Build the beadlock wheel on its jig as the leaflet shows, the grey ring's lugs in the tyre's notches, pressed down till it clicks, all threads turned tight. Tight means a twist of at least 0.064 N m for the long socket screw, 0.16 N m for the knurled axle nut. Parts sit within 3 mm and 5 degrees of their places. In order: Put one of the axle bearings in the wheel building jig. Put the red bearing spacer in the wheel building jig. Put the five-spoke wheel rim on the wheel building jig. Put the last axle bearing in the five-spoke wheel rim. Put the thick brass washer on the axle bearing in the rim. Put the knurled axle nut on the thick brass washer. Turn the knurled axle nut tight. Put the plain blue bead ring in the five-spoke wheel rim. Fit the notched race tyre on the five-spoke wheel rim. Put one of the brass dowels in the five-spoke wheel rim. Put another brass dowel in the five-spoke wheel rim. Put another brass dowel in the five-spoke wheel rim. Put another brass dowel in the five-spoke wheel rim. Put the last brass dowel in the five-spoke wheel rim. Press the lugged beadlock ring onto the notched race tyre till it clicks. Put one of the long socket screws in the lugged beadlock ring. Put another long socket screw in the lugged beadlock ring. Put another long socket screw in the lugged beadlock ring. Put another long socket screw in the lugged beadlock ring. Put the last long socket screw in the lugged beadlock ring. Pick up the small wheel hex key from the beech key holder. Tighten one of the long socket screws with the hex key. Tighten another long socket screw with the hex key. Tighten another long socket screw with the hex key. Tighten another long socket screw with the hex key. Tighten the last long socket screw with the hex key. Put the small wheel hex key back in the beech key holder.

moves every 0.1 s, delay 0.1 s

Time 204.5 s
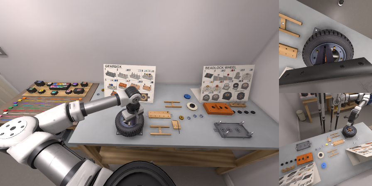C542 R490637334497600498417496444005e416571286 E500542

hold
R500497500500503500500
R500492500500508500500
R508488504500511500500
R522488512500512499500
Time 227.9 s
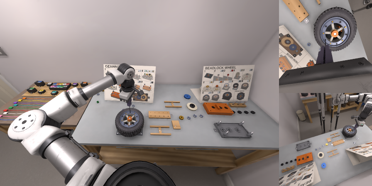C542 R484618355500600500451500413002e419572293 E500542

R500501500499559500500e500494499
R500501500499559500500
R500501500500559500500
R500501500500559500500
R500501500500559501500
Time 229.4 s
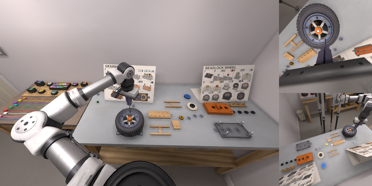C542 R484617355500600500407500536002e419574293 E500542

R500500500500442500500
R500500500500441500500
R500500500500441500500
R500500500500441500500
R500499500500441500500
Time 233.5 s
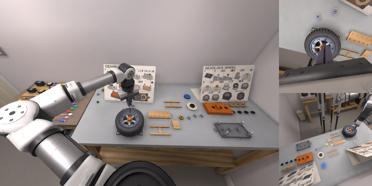C542 R484619355500600499593501537002e420560291 E500542

R500501501500560499500
R500501501500560499500
R500501500500560499500
R500501500501560500500
R500501500500560500500
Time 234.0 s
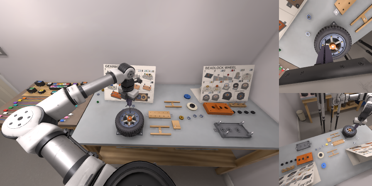C542 R484618355500600499575500434002e420567293 E500542

R500501500500560500500
R500501500500560500500
R500501500500560499500
R500501501499561500500
R500501501500561500500e500496499
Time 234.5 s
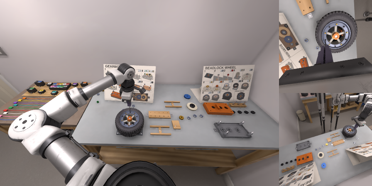C542 R484618355500600500475500403002e419572293 E500542

R500501500500560500500
R500501500500559500500
R500501500500559500500
R500501500500560500500
R500501500500560500500
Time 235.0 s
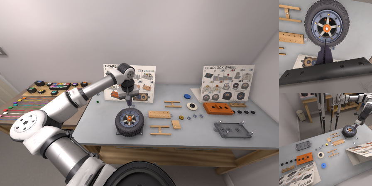C542 R484618355500600500402500480002e419573293 E500542

R500501501500560500500
R500501501500556500500
R500501500500535500500
hold
R500501500500502500500
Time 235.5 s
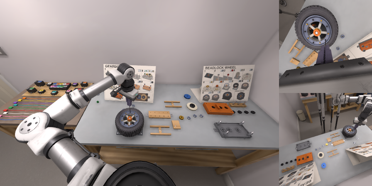C542 R484618355500600500421501561002e419576294 E500542

hold
hold
R500498500500497500500
R500496500500490500500
R500496500500471500500e500486498
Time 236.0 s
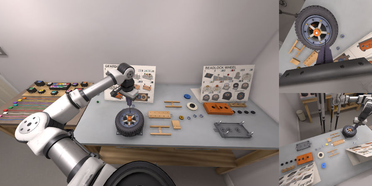C542 R484618355500600500420501559002e419576294 E500542

R500498500500452500500e500473495
R499500500500443500500
R500500500500442500500
R500500500500441500500
R500500500500441500500
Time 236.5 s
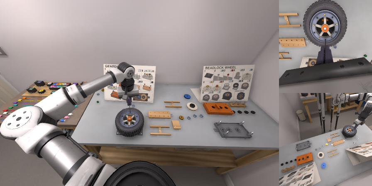C542 R484617355500600500404500473002e419567292 E500542

R500500499500441500500
R500500499500441500500
R500499500500441500500
R500500500500441500500e501493499
R500500500500441500500
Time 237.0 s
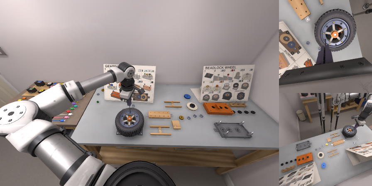C542 R484617355500600499480499402002e420560291 E500542

R500500500500441500500
R500500500501441500500
R500500500501441500500
R500499500500441500500
R500500500500441500500e504489499
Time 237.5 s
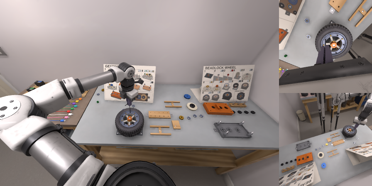C542 R484617355500600500578500438002e422554290 E500542

R501500500500441500500e503493500
R500500500500441500500e499505501
R500500501500441500500e499504501
R500500501500441500500e500499500
R500499500500441500500e499502500
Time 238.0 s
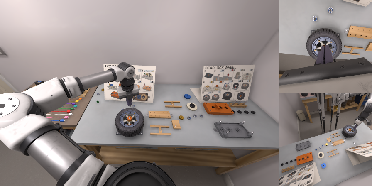C542 R484617355500600499591500541002e422551289 E500542

R500500500500441500500
R500501500500441500500e499503500
R500500500500445500500e499503500
R500501500500466500500
R500502500500487500500
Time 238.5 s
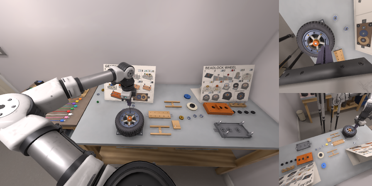C542 R484617355501600500512500599002e422552289 E500542

R500504500
R500504500
R500503500
hold
hold
R500501500500525500500
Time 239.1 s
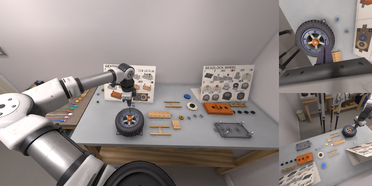C542 R484618355501600500507500600002e422552289 E500542

R500501501500550500500
R500501501500559500500
R500501501500560500500e496519504
R500501500500560500500
R500501501500560500500
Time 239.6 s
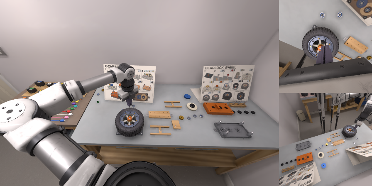C542 R484619355500600499583501556002e421558291 E500542

R500501500500560500500
R500501500500560499500
R500501500500560499500
R500501501500560499500
R500501500500560500500
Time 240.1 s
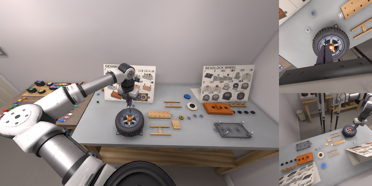C542 R484619355500600499587500452002e420565292 E500542

R500501500500560500500e499514502
R500501500500560499500
R500501500500560499500
R500501500500560500500
R500501500500560500500
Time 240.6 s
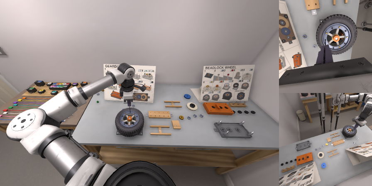C542 R484618355500600500495500400002e419571293 E500542

R500501500500560500500
R500501500500559500500e500495499
R500501501500559500500
R500501501500560500500
R500501501500560500500
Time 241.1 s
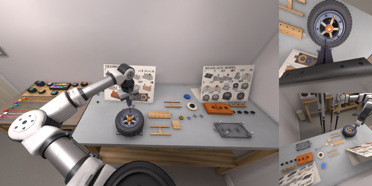C542 R484619355500600500409500459002e419572293 E500542

R500501500500560500500
R500501500500559500500
R500501500500555500500
R500501500500535500500
R500501500500513500500
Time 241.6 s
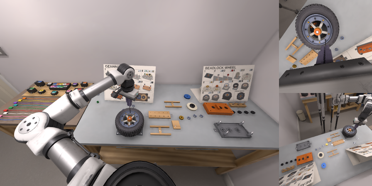C542 R484619355501600500418501558002e419576294 E500542

hold
R500501501500500500500
hold
hold
R500498500500497500500
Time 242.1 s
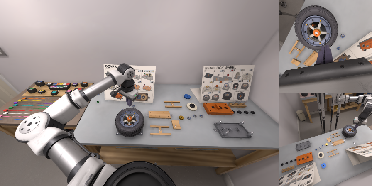C542 R484619355501600499422501562002e419576294 E500542

R500496500500490500500
R500496500501471500500
R500498500501452500500
R500500500500443500500
R500500500499441500500
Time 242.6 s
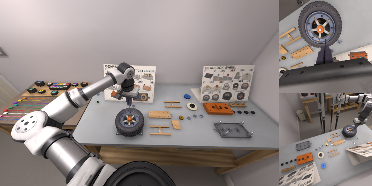C542 R484618355500600500401500516002e419574294 E500542

R500500500500441500500
R500500500500441500500
R500500499500441500500
R500500500500441500500
R500500500500441500500
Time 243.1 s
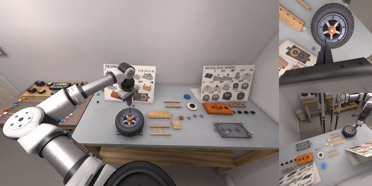C542 R484618355500600500441499419002e419568293 E500542

R500500500500441500500
R500499500501441500500
R500499500501441500500
R500500500500441500500
R500501500500441499500
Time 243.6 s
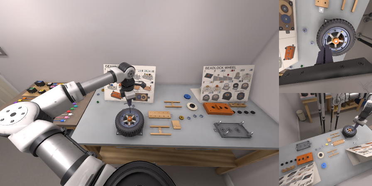C542 R484618355499600500544500410002e420561292 E500542

R500500500500441499500
R500500500500441500500
R500500500500441500500
R500499500500441500500
R500500500500441500500e502494499
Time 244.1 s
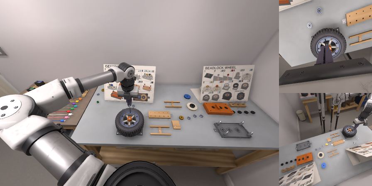C542 R484618355500600499600500498002e422553290 E500542

R500500500500441500500e500503501
R500500500500442500500
R500500500500441500500e500502501
R500499500500441500500e499503500
R500500501500445500500
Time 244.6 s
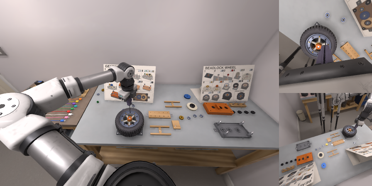C542 R484618355501600500547500588002e422551289 E500542

R500501500500465500500
R501502500500487500500
R500504500
R500505500
hold
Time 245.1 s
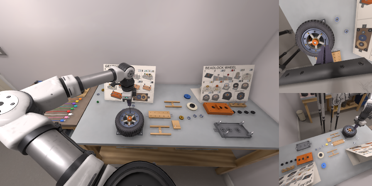C542 R484618355501600500507500600002e423549289 E500542

hold
hold
R499501500
R499499500
hold
R500500500
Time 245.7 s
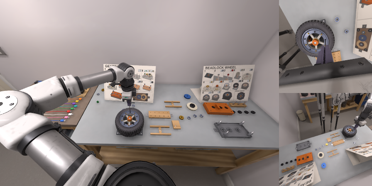C542 R484618355501600500507500600002e423549289 E500542

R500503500
R500504500
R500503500
hold
hold
R500502500500524500500
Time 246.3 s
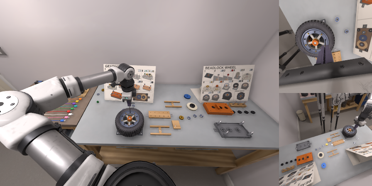C542 R484619355501600500507500600002e423550289 E500542

R500501501500549500500
R500501501500559500500e495520504
R500501501500560500500
R500502501500560500500
R500502501500560500500
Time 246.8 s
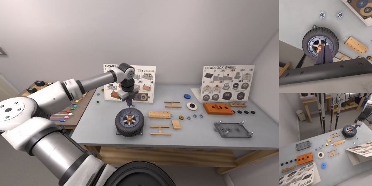C542 R484619355500600499582501557002e421556291 E500542

R500502501501560500500
R500502500501561499500
R500501501500561499500
R500501501500560500500e498517503
R500501501500560500500
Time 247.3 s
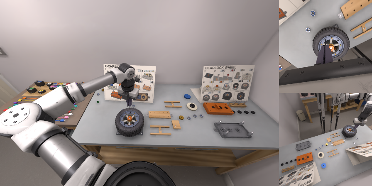C542 R484619355500600498588500452002e420563292 E500542

R500501500501560499500
R500501500500560499500
R500501500500560499500
R500501500500561500500
R500501500500561500500
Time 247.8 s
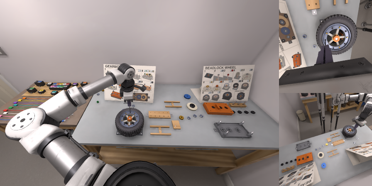C542 R484619355500600500497500400002e419570293 E500542

R500501501500560500500
R500501501500560500500
R500501500500560500500e499499499
R500501500500560500500e500495499
R500501500500560500500
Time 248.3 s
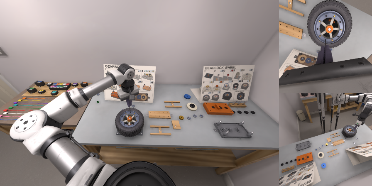C542 R484619355500600500409500459002e419573293 E500542

R500501501500560500500
R500501501500560500500
R500501501500556500500
R500501500500535500500
R500501500500513500500
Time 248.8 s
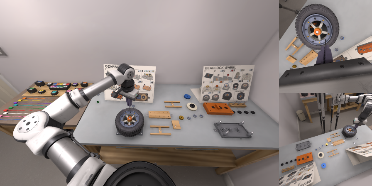C542 R484619355500600499419501558002e419575294 E500542

hold
hold
R500499500500497500500
R500496500500490500500
R500496500500471500500
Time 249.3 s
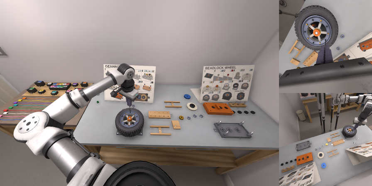C542 R484619355500600499420501560002e419575294 E500542

R499498500500452500500
R499500500500443500500
R500500500500441500500
R501500500500441500500
R500500499500441500500
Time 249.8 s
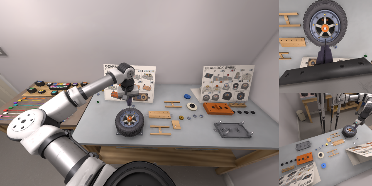C542 R484618355500600500404500472002e419571293 E500542

R500500499500441500500
R500499500500441500500
R500500500500441500500
R500500500500441500500
R500500500500441500500
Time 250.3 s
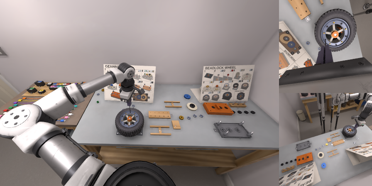C542 R484618355500600499481499402002e420565292 E500542

R500500500500441500500
R500500500500441500500
R500499500500441500500
R500500500500441500500
R500500500500441500500
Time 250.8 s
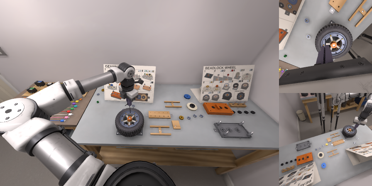C542 R484618355500600499578499438002e421557291 E500542

R500500501500442500500
R500500500500441500500e503490498
R500500500500441500500e500501500
R500500500500441500500
R500500500500441501500e499502500
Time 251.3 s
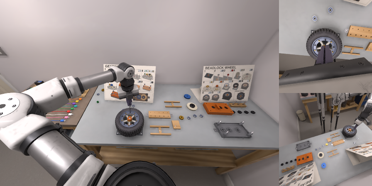C542 R484618355501600499591500541002e422552290 E500542

R500499500500441501500e500502501
R500500501500441500500e501498500
R500500500500445500500e499503500
R500501500500465500500
R500503500
